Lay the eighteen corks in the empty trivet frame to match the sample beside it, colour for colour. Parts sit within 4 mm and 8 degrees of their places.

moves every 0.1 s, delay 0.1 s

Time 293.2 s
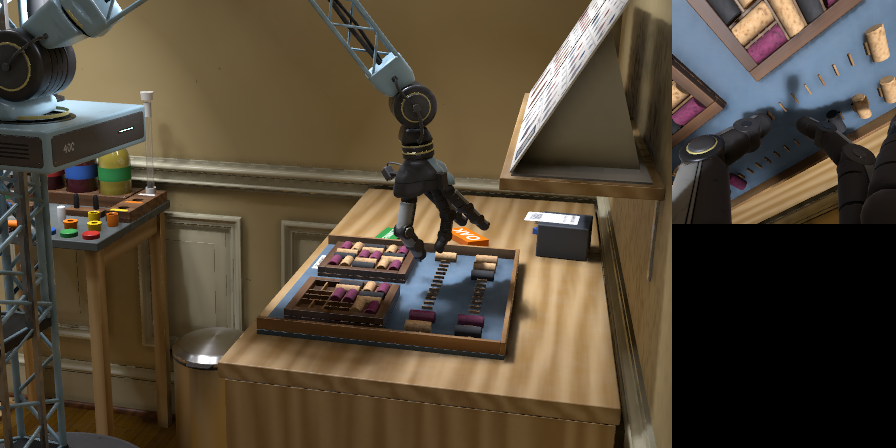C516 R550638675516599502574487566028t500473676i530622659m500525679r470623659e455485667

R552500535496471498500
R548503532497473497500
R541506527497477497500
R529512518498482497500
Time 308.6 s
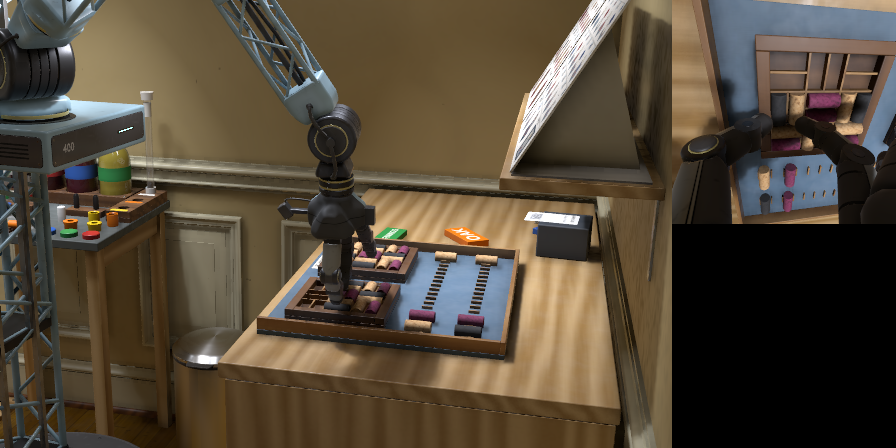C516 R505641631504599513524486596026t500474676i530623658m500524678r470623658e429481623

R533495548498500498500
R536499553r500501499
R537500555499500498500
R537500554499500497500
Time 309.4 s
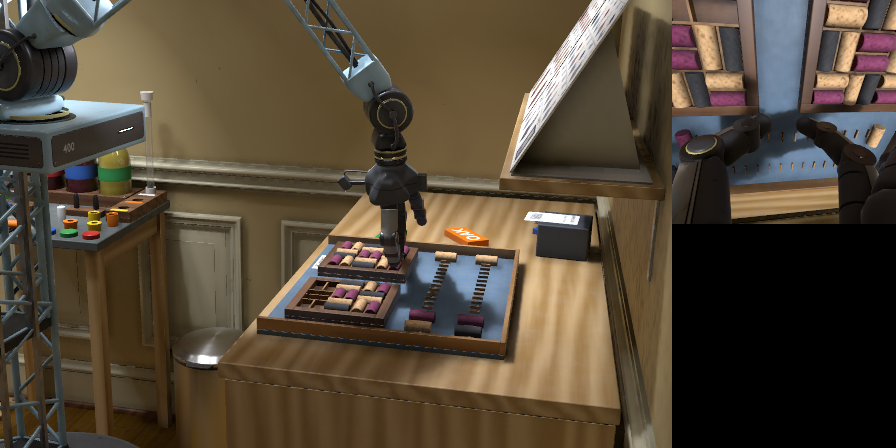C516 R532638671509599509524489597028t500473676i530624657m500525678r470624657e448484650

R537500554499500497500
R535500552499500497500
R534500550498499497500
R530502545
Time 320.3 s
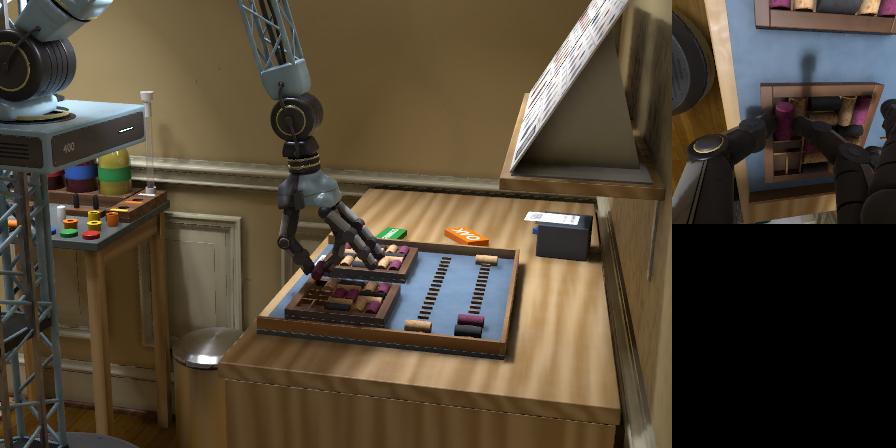C516 R493642658514599498596486475015t500480676i530610668m500518678r470611667e439466668

R499505499
R499509498501499500500
R499509498
R500506498t500502499m500496499
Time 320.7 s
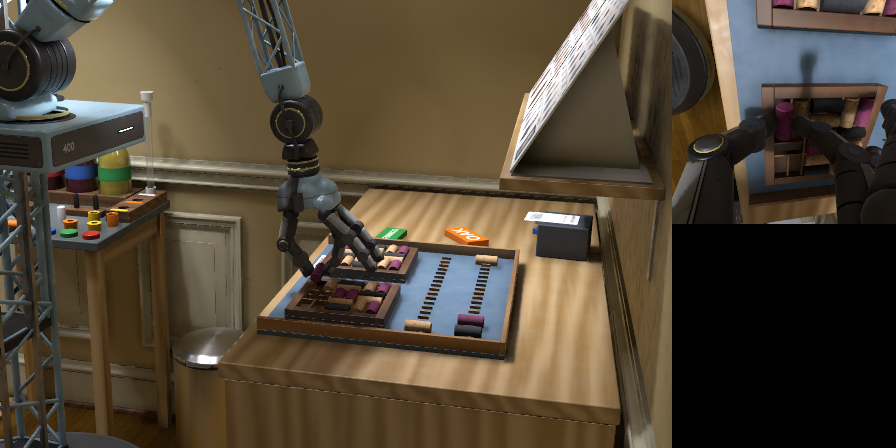C516 R493644658514599499596486475015t500480676i530610668m500518678r470611667e440467667

R500503500t500501500m500499500
R500502499t500499500m500501500
hold
Rt500499500m500501500
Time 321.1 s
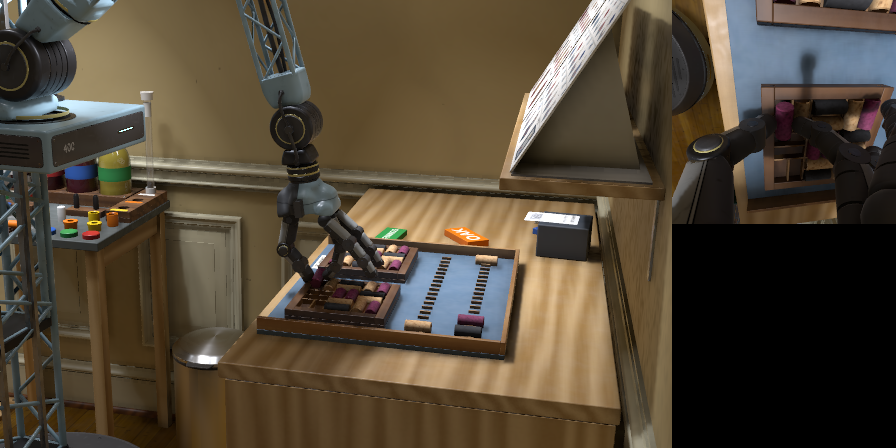C516 R493646658514599499596486476016t500479676i530610668m500519678r470611667e441469665

Rt500498500m500501500
Rt500497500m500502500
Ri500502499r500502499
Ri500508495r500507495
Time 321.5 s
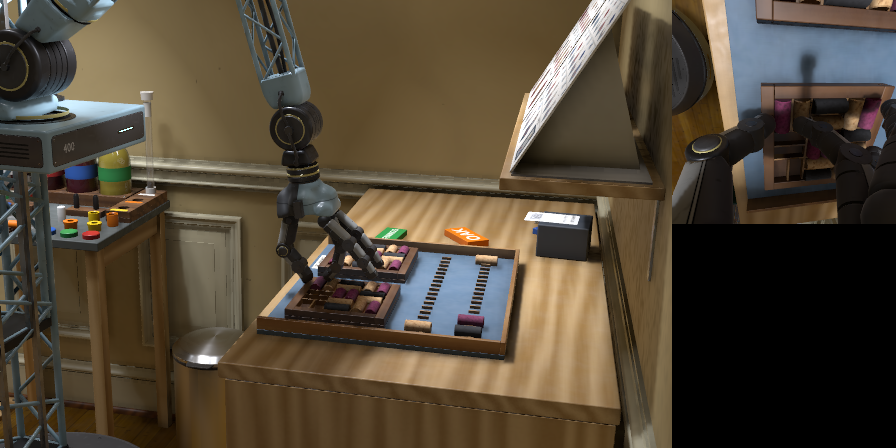C516 R493646657514599499596486476020t500478676i530610668m500521678r470611667e441469665

Ri500510493r500510493
Ri500510493r500510493
Ri500507494r500507494
R500498500t500499500m500501500
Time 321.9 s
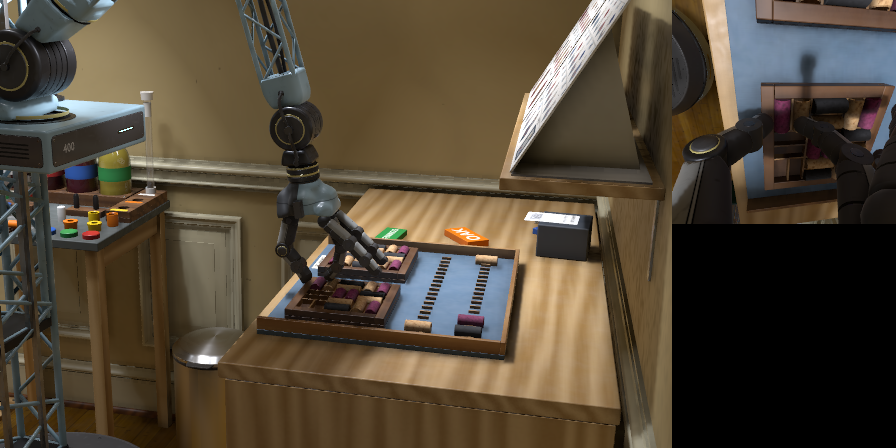C516 R493646657514599499596486476023t500476676i530620661m500522678r470621660e441469665

R502491498500497500500t500497500i500502498m500503500r500503497
R505483494499492500500i500504496
R518480481498480501500r500505496
R532483468497467502500r500505496
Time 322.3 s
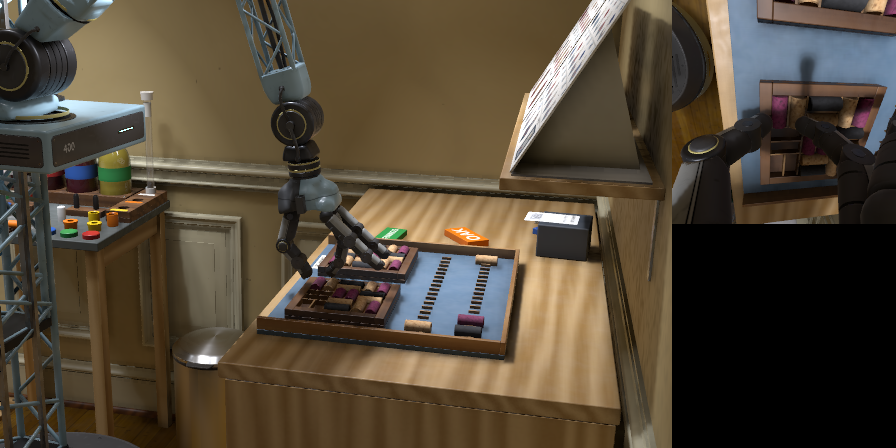C516 R494642656514599499597486481027t500474676i530621660m500524678r470621660e439467664

R542491456496460502500i500503497
R545497452495457500500r500501499
R546499452495456499500r500501499
R546500452495456498500i500503497
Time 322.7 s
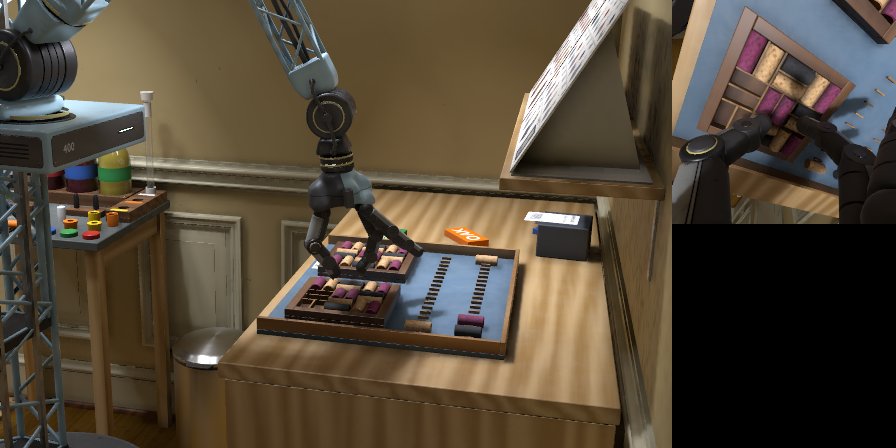C516 R510638641512599501593488534028t500473676i530621661m500525678r470624658e437472647

R545500453496457498500
R542501456496459497500
R536508463497464496500i500503497
R528516471498469496500
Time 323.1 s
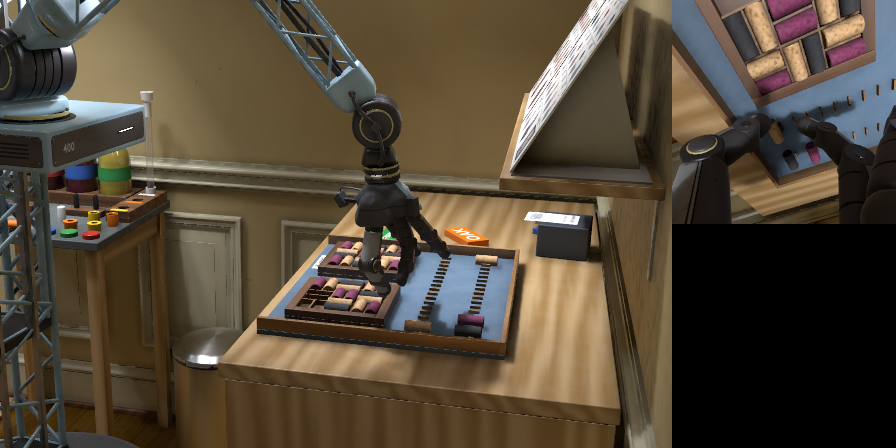C516 R529638622513599503555491583028t500473676i530620662m500525678r470623658e437487626

R517518483498478497500i500503497
R507514494499488498500i500506495
R501507501499495499500
Ri500507493
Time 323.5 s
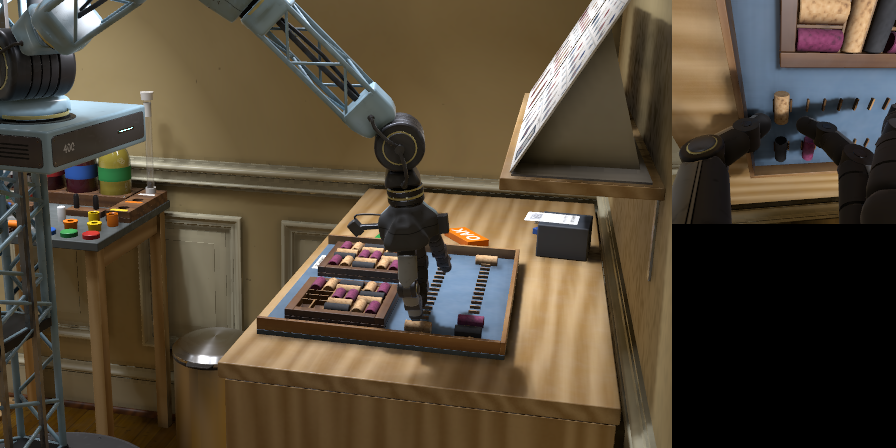C516 R537645614515599506523491597028t500473676i530620661m500525678r470623658e438501615

Ri500503497
Ri500502498
Ri500504496
hold
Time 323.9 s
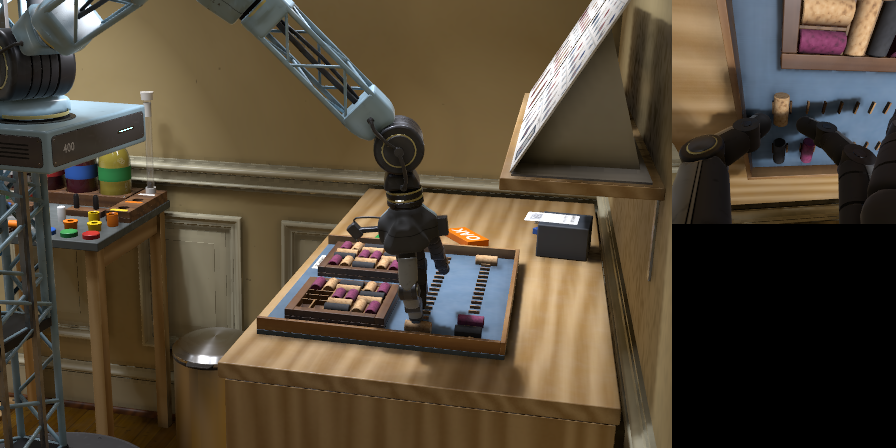C516 R537645614515599505523492597028t500473676i530622660m500525678r470623658e438501616

R500503500i500504496
R500510499i500503497
R500516499
R500514500
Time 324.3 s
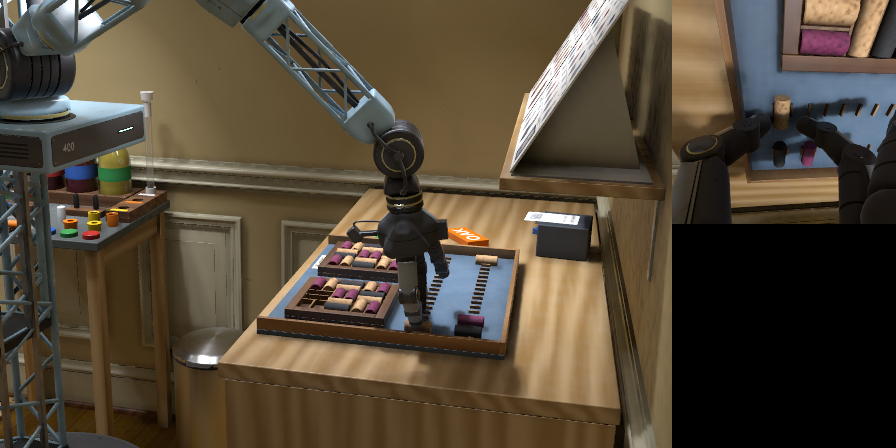C516 R537649614515599505523491597028t500473676i530621660m500525678r470623658e439503615

R500509500500500499500i500503497
R500505500
R500503500t500504500m500497500
R500501500t500506500m500495500
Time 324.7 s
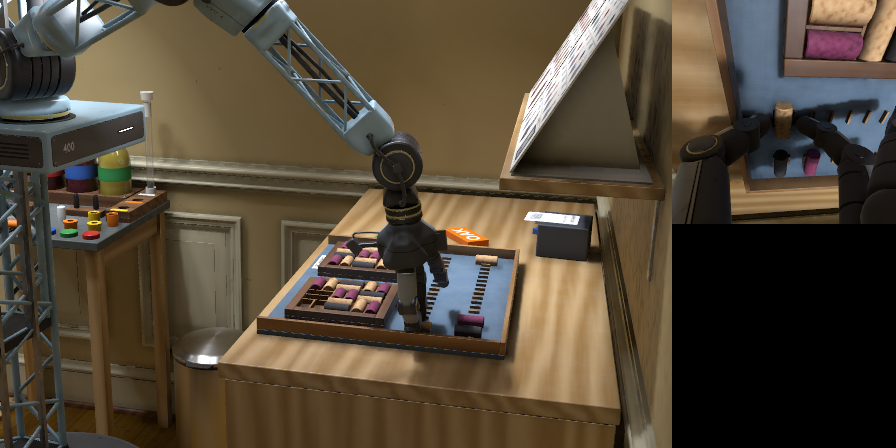C516 R537652614516599505523491597028t500473676i530621661m500525678r470623658e439505615

R500501500m500495500
Rt500506500m500495500
R500500500t500502499m500498499
Rt500504498i500502498m500495498r500499501
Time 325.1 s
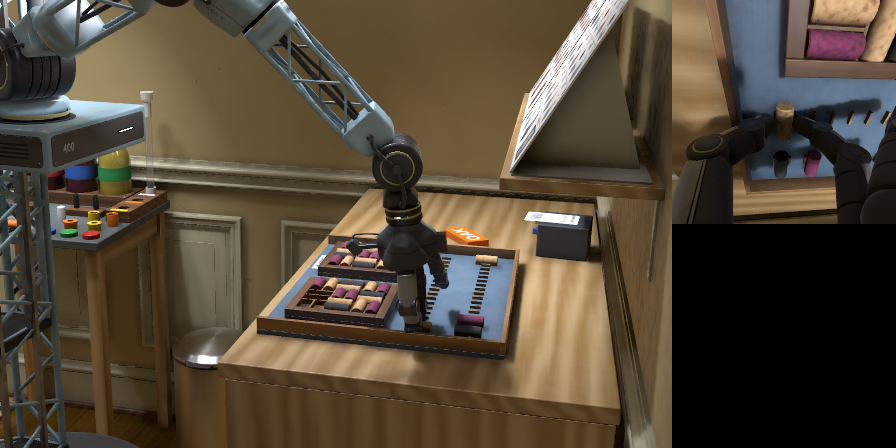C516 R537652613516599505523491597017t500479676i530621661m500519678r470623658e440505615

Ri500499500r500497503
R500496500i500498501r500496504
R499488501501500500500t500503500i500499501r500496504
R494477505502500501500
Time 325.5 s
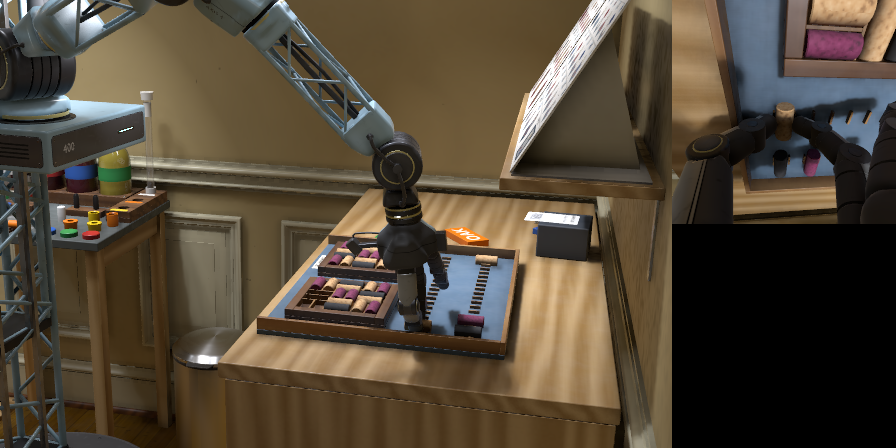C516 R537650614516599506523491597016t500480675i530614666m500519678r470619662e439504615

R484468512504500502500i500503498r500498502
R473468521506500503500t500503499r500498502
R462480530507500503500r500497502
R455493536507500503500r500499501
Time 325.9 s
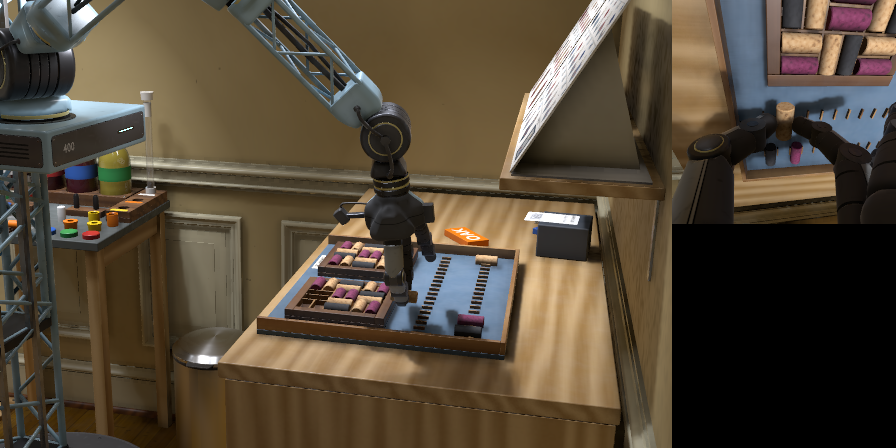C516 R529639620513598511524486596015t500480676i530617664m500519678r470617663e433495614

R452500539507500503500
R452500538507500503500
R452501537508500504500
R456503535508500504500
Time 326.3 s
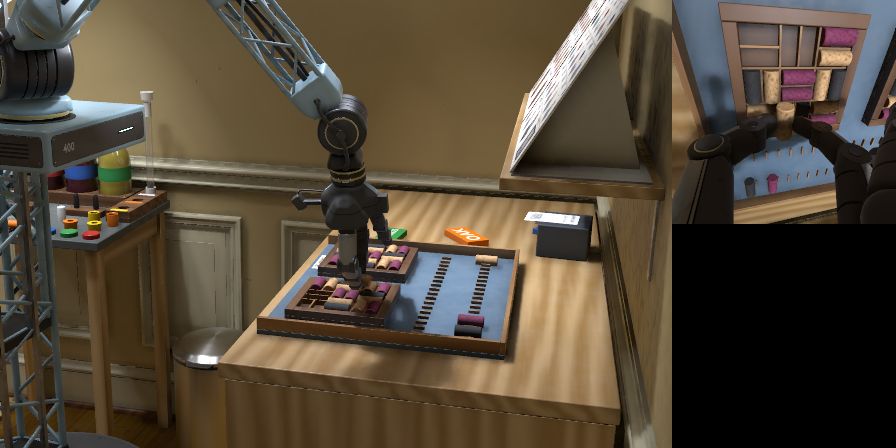C516 R509638635510597520524478595015t500480676i530617664m500519678r470616665e424486614

R462507530506500503500
R472509523505500502500
R484510513
R494508505502500501500
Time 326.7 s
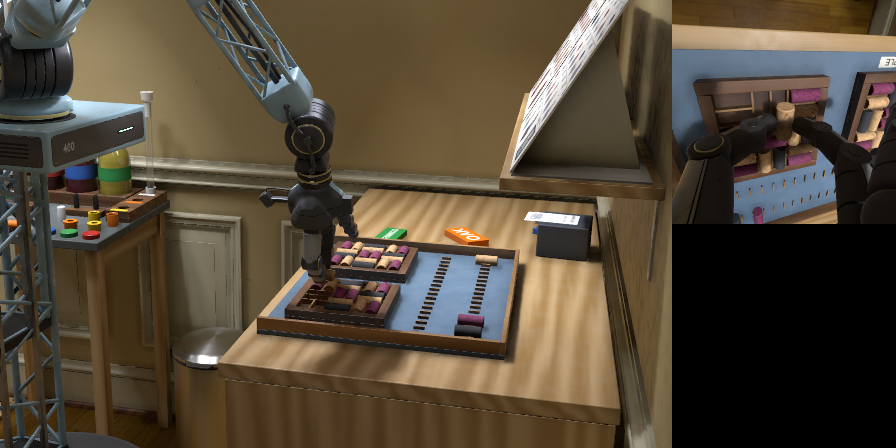C516 R495641647507596527525472593015t500480676i530617664m500519678r470616664e419483612

hold
R500501500
hold
hold
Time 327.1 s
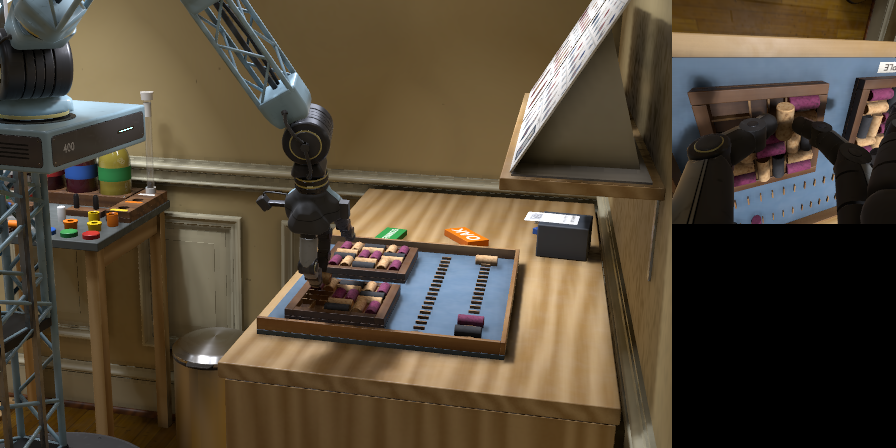C516 R494642647506596528526471592015t500480676i530617664m500519678r470616664e419484611

R501506500501500501500
R502511499
R502512499500501501500
R501508499t500502499m500497499
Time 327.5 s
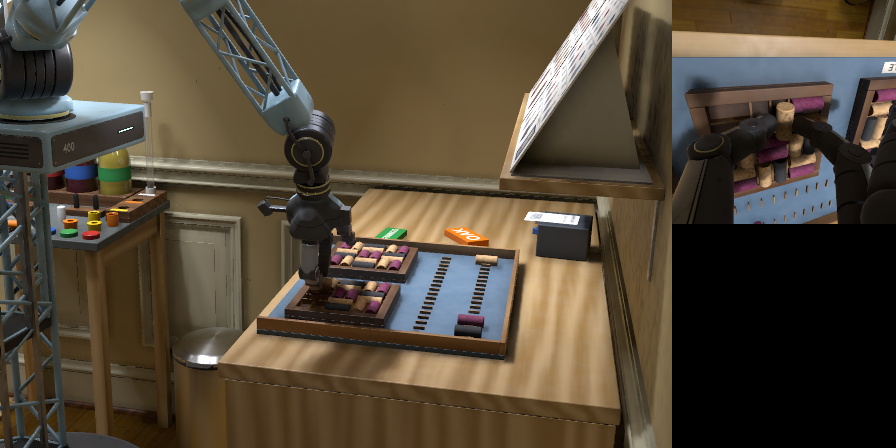C516 R494645647505596529526471592015t500480676i530617664m500519678r470616664e420487609

R502503500500500500500t500501500m500499500
R502501499t500499500m500501500
hold
Rt500499500m500501500
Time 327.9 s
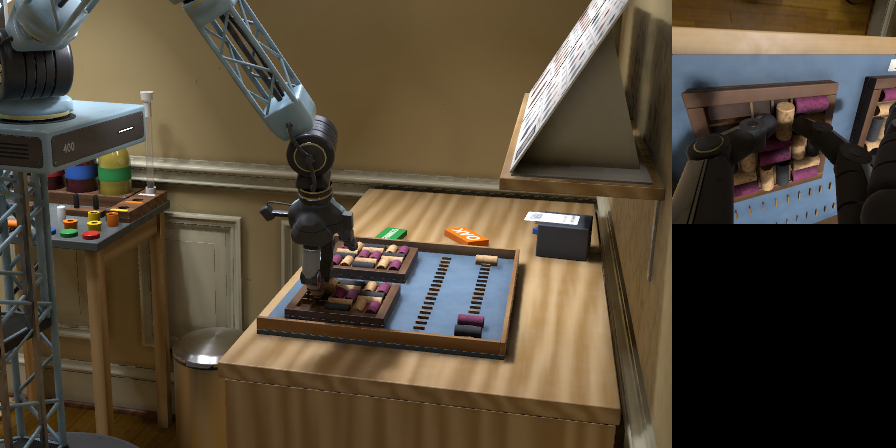C516 R495647647505596529527471592018t500479676i530617664m500520678r470616664e422489609

R500500501t500498500m500501500
Rt500498500m500502500
Rt500497500i500502499r500502498
R500500500i500505496m500501500r500505496
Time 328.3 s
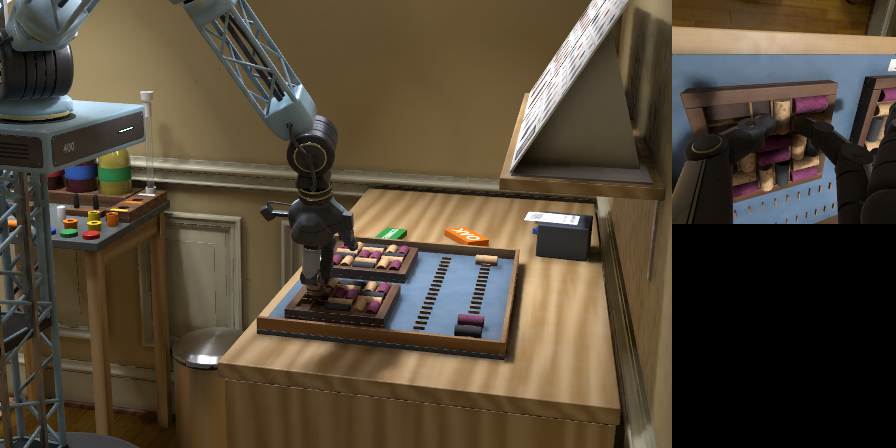C516 R495647647505596529527471592020t500478676i530617664m500521678r470616664e422489609

Ri500505495r500506495
Ri500505495r500505496
Ri500505496r500505495
Ri500505496r500504497
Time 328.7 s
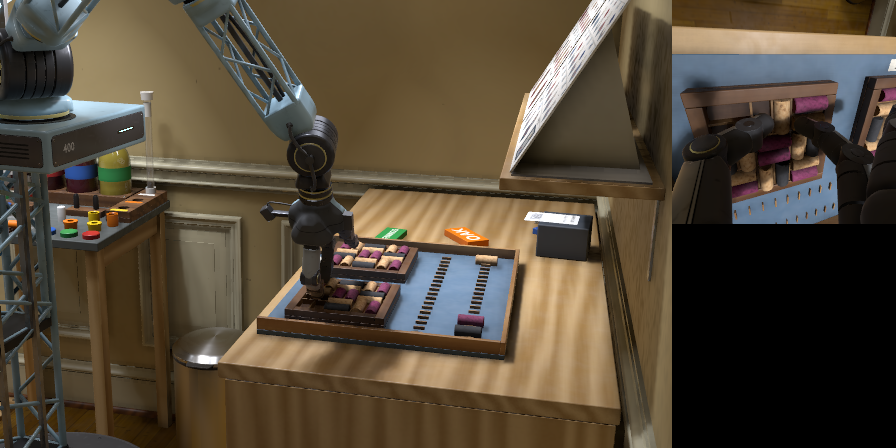C516 R495647647505596529526471592023t500476676i530619662m500522678r470621660e422489609

R500499500t500499500m500501500r500504496
R501492499t500497500i500504496m500503500
R505484497499500500500i500502498r500502498
R519479488497500499500
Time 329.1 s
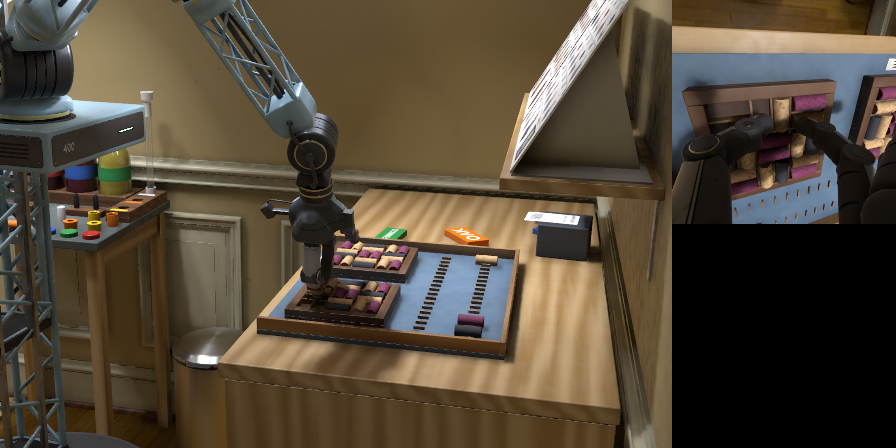C516 R496645647505596529527471592026t500475676i530624658m500523678r470624657e421488609

R534480479496499498500
R547488471495499497500
R554496466494500496500
R557499465493500496500
